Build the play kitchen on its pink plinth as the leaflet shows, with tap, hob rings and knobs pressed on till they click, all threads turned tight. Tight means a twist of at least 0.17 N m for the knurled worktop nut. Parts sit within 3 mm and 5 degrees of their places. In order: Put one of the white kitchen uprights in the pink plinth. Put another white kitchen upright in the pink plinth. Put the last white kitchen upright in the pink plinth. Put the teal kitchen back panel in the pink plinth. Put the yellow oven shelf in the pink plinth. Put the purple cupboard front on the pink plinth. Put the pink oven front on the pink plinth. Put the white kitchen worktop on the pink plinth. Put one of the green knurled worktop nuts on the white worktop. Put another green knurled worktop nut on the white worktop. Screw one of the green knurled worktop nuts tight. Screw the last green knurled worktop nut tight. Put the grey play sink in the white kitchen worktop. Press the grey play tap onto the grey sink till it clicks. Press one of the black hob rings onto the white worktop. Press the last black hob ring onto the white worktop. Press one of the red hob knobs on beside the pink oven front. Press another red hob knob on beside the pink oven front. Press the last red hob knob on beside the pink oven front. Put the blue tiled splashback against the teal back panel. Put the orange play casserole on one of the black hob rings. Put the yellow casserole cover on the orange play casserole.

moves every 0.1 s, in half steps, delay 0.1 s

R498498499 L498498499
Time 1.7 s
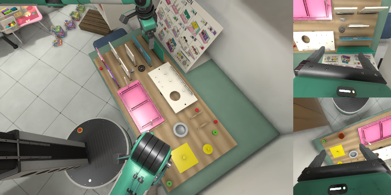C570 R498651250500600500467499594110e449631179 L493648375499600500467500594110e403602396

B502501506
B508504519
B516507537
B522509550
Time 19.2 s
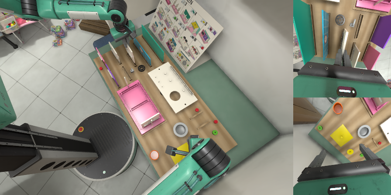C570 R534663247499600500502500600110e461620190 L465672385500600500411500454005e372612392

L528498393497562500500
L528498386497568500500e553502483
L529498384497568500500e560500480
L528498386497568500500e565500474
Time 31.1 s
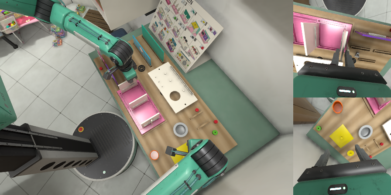C570 R534669247499600501502499600072e459621191 L470675337499600500448500586018e393611388

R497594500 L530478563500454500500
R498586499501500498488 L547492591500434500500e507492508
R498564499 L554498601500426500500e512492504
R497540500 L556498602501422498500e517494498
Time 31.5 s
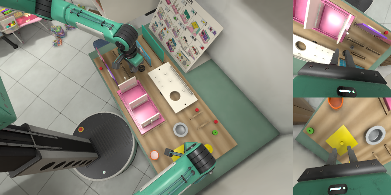C570 R534690246499600501503499600034e457623195 L477669350499600500423500563021e393609390

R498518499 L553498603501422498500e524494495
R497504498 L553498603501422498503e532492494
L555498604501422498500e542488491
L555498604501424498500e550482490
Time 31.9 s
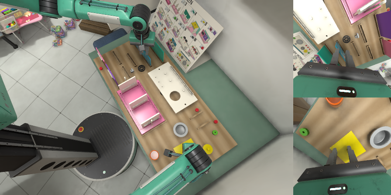C570 R534696246500600501503499600034e457624196 L490669373499600499400499508024e398608389

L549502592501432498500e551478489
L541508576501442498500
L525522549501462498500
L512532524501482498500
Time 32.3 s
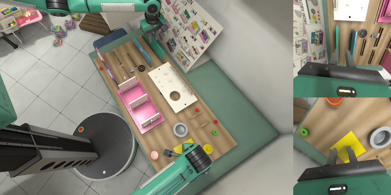C570 R534696246500600501503499600034e457623196 L501670393500600499410499457024e409603387

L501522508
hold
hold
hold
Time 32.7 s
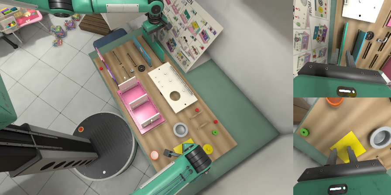C570 R534696246500600501503499600034e457623196 L503675396500600499414500449024e412603385

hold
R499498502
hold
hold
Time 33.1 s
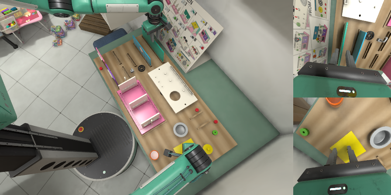C570 R534696246500600501503499600034e457623196 L503675396500600500414500450024e412603385

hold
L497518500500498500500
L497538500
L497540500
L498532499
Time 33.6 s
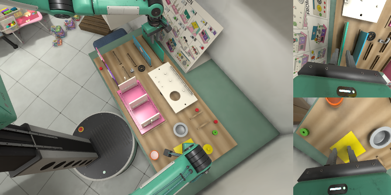C570 R534696246500600501503499600034e457623196 L503679396500600500414500449024e413603383

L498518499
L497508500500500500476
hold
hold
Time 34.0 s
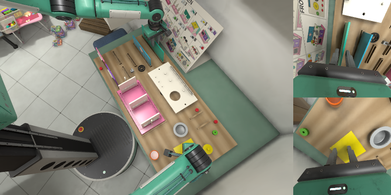C570 R534696246500600501503499600034e457623196 L503685396500600499414500449011e415603381

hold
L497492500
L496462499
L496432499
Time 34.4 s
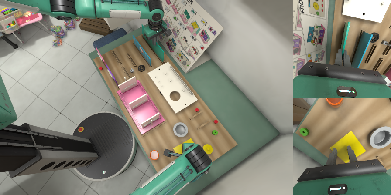C570 R534696246500600501503499600034e457623196 L503683396500600499414499449004e415603381

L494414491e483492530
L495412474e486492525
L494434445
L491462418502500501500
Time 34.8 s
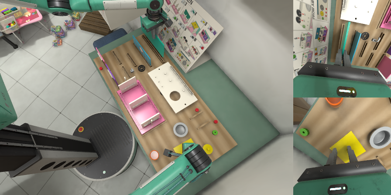C570 R534696246500600501503499600034e457624196 L503666392500600500414500449004e410603387

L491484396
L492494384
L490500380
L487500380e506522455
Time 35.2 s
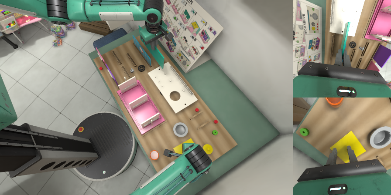C570 R534696246500600501503499600034e457624196 L501663369500600501414500449004e408608381

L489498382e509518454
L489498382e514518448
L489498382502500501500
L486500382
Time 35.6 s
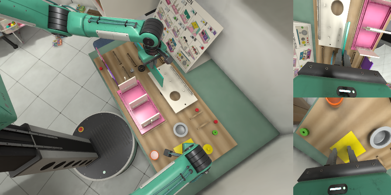C570 R534696246500600501503499600034e457624196 L499663342500600501414500449004e410613370

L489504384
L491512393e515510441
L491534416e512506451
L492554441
